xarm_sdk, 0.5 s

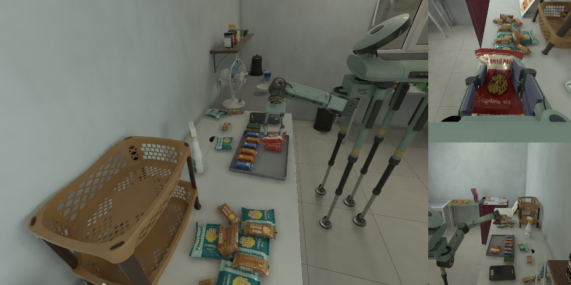R 648 593 1147, 0 81 -58, 100 0 0, 50. Base. Camera 675 1371 1627, 25 -79 -56, -96 -26 -7
arm.set_servo_cartesian([647.9, 593.5, 1147.2, 179.9, -54.3, 89.9])
arm.set_gripper_position(354)
base.move(0.0, 0.0, 0.0)

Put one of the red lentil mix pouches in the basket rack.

arm.set_servo_cartesian([647.7, 593.0, 1147.6, 179.9, -54.4, 89.9])
arm.set_gripper_position(351)
base.move(-1.1, 88.7, 0.1)
